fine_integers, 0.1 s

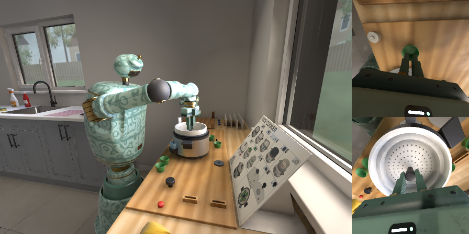R 476 32 177, 1 1 -100, 50 87 1, 24. L 438 433 76, 0 0 -100, 97 -26 0, 9. Base. Camera 615 -840 457, -24 94 -24, 97 24 -3
47629,3212,17655,8065,30323,143,2425,43829,43330,7573,24905,19106,-47,878,0,0,0

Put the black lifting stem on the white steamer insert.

47685,3234,17401,8069,30322,141,1117,43843,43337,7561,24905,19105,-50,939,0,-5,1
